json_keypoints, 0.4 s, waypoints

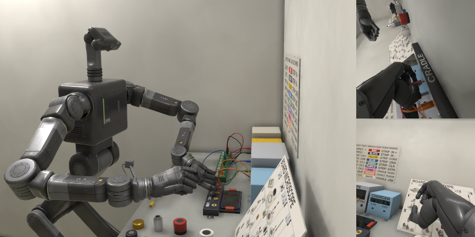R 558 -337 938, 54 64 -54, 71 0 71, 9, tips 17 30 106, 18 64 107, 7 43 74, -10 40 66, -21 39 59. L 559 -29 802, 89 18 -42, -22 97 -5, 1, tips 18 -36 106, 21 -57 107, 7 -45 62, -10 -43 56, -22 -42 50. Base. Camera 850 -1199 1339, -35 91 -21, 94 35 -5
{"right": {"points": [492.6, -413.6, 1002.9, 547.7, -336.8, 927.6, 568.0, -336.9, 947.9], "thumb": [17.1, 30.0, 106.1], "index": [17.7, 64.3, 107.3], "middle": [6.7, 43.0, 73.7], "ring": [-9.9, 40.4, 65.8], "little": [-21.5, 38.8, 59.4]}, "left": {"points": [452.3, -51.0, 852.2, 556.8, -19.2, 801.5, 561.4, -39.2, 802.6], "thumb": [18.0, -35.6, 105.6], "index": [20.8, -57.3, 106.9], "middle": [6.6, -45.0, 62.1], "ring": [-10.4, -42.9, 55.5], "little": [-21.8, -42.3, 50.3]}, "base": [0.0, 0.0, 0.000]}

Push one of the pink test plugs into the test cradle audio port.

{"right": {"points": [492.4, -413.5, 1003.1, 547.5, -336.6, 927.8, 567.9, -336.7, 948.1], "thumb": [17.0, 30.3, 106.1], "index": [17.3, 63.5, 107.2], "middle": [6.7, 43.1, 73.8], "ring": [-9.9, 40.6, 65.9], "little": [-21.3, 38.8, 59.4]}, "left": {"points": [452.1, -48.9, 839.5, 556.5, -17.2, 788.6, 561.0, -36.7, 789.6], "thumb": [20.5, -50.6, 97.6], "index": [22.3, -42.3, 97.0], "middle": [6.6, -45.0, 62.7], "ring": [-10.6, -43.2, 55.3], "little": [-21.0, -41.8, 50.9]}}
